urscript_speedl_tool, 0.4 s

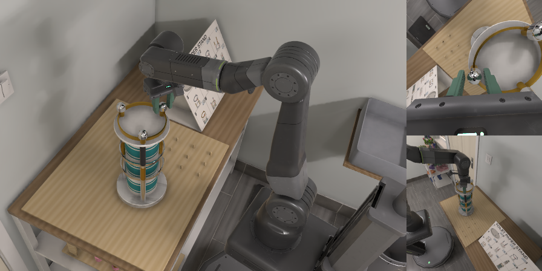R -21 917 869, -1 100 0, -83 0 -55, 37. Base. Camera 2066, 9 76 64, 99 -11 0

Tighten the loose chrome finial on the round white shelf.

speedl(in_tool([0.002, -0.001, 0.000, 0.00, 0.02, -2.20]), a=5)
rq_move(170)
set_base([0.000, 0.000, 0.000])
